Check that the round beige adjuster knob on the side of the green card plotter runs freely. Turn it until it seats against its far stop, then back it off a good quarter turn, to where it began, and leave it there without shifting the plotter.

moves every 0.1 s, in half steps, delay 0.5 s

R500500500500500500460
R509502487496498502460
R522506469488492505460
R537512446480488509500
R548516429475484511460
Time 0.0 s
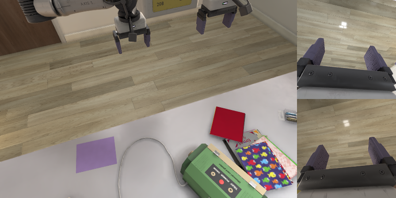C552 R482606394500600500405500469094e403572412 L553595400500600500405500469094e625559438

R554516421471482512461
R556518419469480512500e560490461
R554520417469480512500
R554520417469480512500
R552524417471480514500
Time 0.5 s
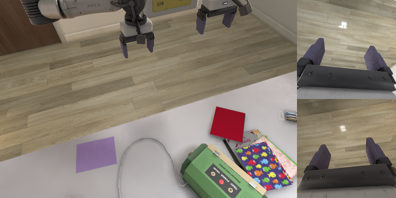C552 R487608386495599490407492464079e408571408 L553595400500600500405500469094e625559438

R552526417469480514500
R550528417469480512500
R548530417469480512500e553508479
R546532417469482512500
R544534418469482512500
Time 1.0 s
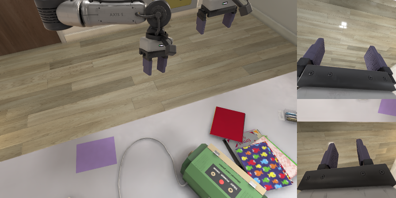C552 R501613364489592463417471453044e424570397 L553595400500600500405500469094e625559438

R542540420471480512500
R538546420469480512500
R530552422469480514500e545532488
R524556427469480514500e542536490
R517554439473482511500e528534494
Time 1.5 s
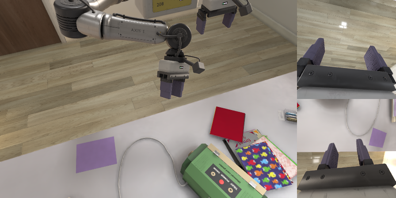C552 R512620345487579440428451451044e439573390 L553595400500600500405500469094e625559438

R508548454478486507500e520532495
R502532472486490505500
hold
R500502498
hold
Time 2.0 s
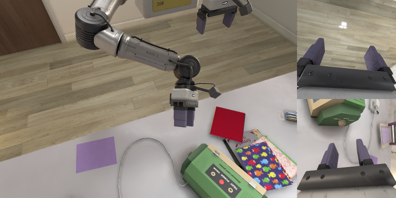C552 R522634322492556418446428456044e452581387 L553595400500600500405500469094e625559438

hold
R499506490
R499514474
R498520460
R498524454
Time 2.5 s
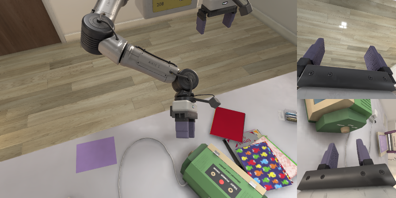C552 R522639317495549413450423459044e455586386 L553595400500600500405500469094e625559438

R498522458
R500516470
R499508484
hold
R500500500
hold
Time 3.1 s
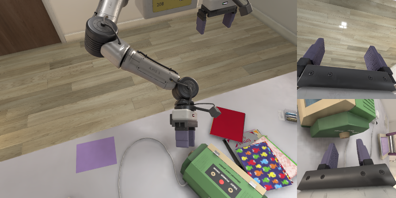C552 R522643310495549413450423459044e458590386 L553595400500600500405500469094e625559438

R500500500500500500470
hold
R500500500
hold
hold
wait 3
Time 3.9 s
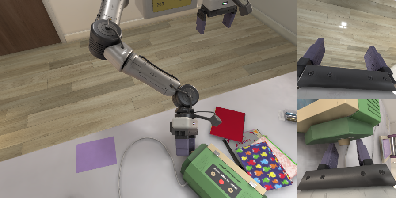C552 R522645306495549413450423459044e460592386 L553595400500600500405500469094e625559438

hold
R500500500504500496500
R502500500509500487500
R502502500515500479500
R502502502521500473500e482494501
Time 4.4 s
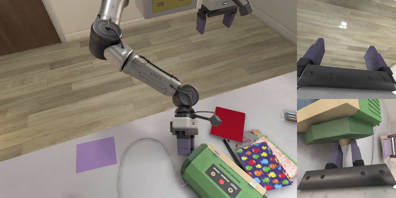C552 R522646306495549413450423459022e460592386 L553595400500600500405500469094e625559438

R502502502524500471500
R502502502524500469500
R504502502524500469500
R504502502524500469500
R504502502524502469500
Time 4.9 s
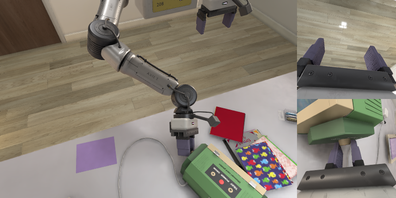C552 R522646306501557418443433453022e458592386 L553595400500600500405500469094e625559438

R504502502524502469500
R504500502524502469500
R504500502524502469500
R504500502524502469500
R504500502524500471500
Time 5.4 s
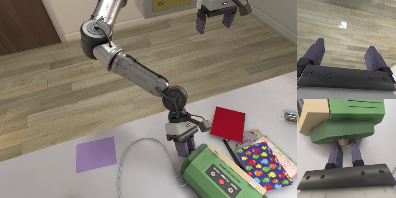C552 R523647307519572433428464441022e453592387 L553595400500600500405500469094e625559438

R504500502524500471500
R504500502524502469500e494516504
R504498502524502469500
R504498502524502471500
R504498502526500471500
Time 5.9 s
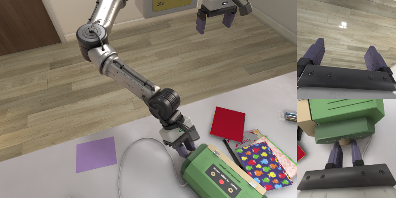C552 R524647308538577448423496437022e449595388 L553595400500600500405500469094e625559438

R504498502526500469500
R504498502524502469500
R504496502524502471500
R504496502526500471500
R504496502526500471500
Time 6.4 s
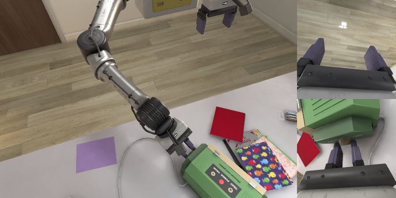C552 R525647308560573466427532440022e448601389 L553595400500600500405500469094e625559438

R502496500523502473500
R502496500517502479500
R502498500511502487500
hold
R500498498
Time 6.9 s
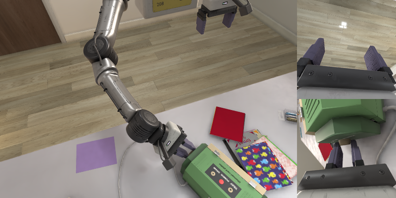C552 R526646309579559481441564451022e452609390 L553595400500600500405500469094e625559438

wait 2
R500500498496500502500
R500500496491500511500
R498502496483500519500
R498502496477500525500
R496502494474500529500e478470493
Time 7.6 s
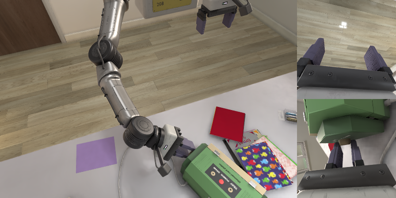C552 R526646310587548488451578461022e455613390 L553595400500600500405500469094e625559438

R496502494474500531500
R496502494474500531500
R496500494474500531500
R496500494474500531500
R496500494474500531500
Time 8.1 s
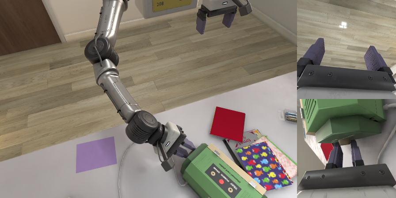C552 R526646309579559481440564452022e452611390 L553595400500600500405500469094e625559438

R496500494476500531500
R496500494476500529500
R496500494476500529500
R496498494474500531500
R496498494474500531500e514470493
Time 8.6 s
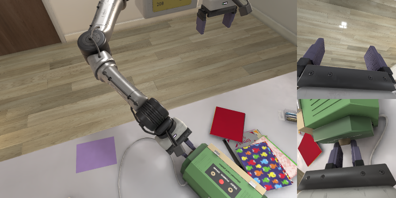C552 R525647309559573465426532440022e448602389 L553595400500600500405500469094e625559438

R496498494476500531500
R496498494476500531500
R496498494476500531500
R496498494476500531500
R498496494476500531500
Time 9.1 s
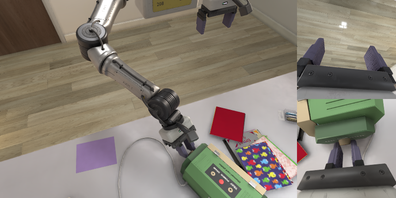C552 R524647308540576449422499437022e449595388 L553595400500600500405500469094e625559438

R498496494474500531500
R498496494474500531500
R498496496476500531500
R498496496476500531500e528494496
R500496496477500527500
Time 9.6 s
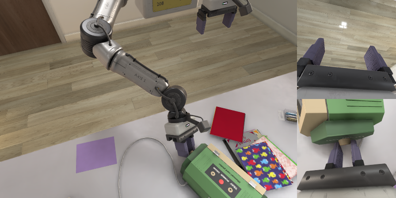C552 R523647307517570431429460443022e453590387 L553595400500600500405500469094e625559438

R500496496483500521500
R502496498489500513500
R502498498
hold
R502498498498500502500
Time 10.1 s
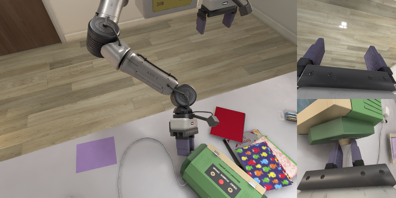C552 R522646306500556417443432454022e458590386 L553595400500600500405500469094e625559438

hold
R502498498500500502511
hold
hold
hold
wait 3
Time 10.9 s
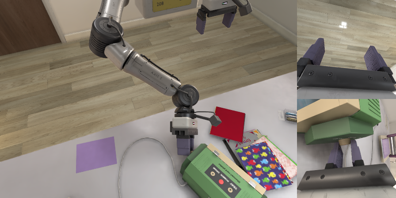C552 R522646306494549413451423460022e461590386 L553595400500600500405500469094e625559438

hold
hold
R500498502500500500540
R501492514500500500540
R502482528500500500540
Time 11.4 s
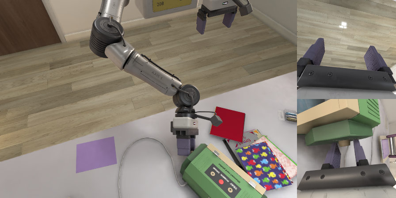C552 R522645306494549413451422460033e461590386 L553595400500600500405500469094e625559438

R502464546500500500540
R503448560500500500540
R503436562500500500540e472454504
R503432558500500500538e474450505
R502438546e482458505
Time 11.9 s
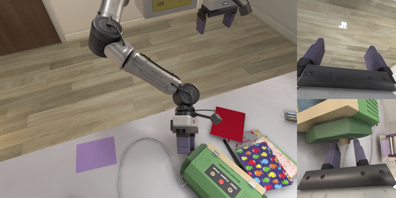C552 R522644308494549413451422460033e461589386 L553595400500600500405500469094e625559438

R502452534
R501472518
hold
hold
hold
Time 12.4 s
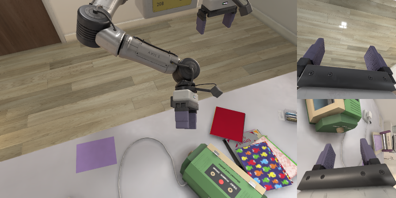C552 R523629322494548413451422460064e453579386 L553595400500600500405500469094e625559438

hold
hold
hold
hold
hold
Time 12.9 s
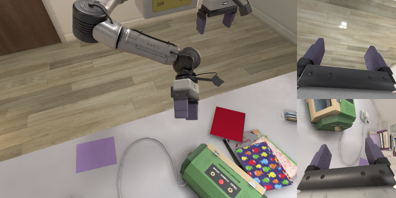C552 R523624326494548413451422460080e451576387 L553595400500600500405500469094e625559438

hold
hold
hold
hold
hold
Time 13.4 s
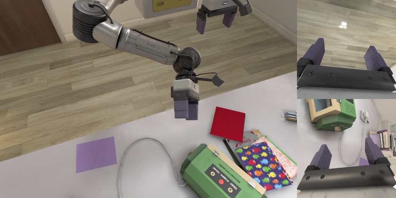C552 R523625326494548413451422460080e451576387 L553595400500600500405500469094e625559438

done
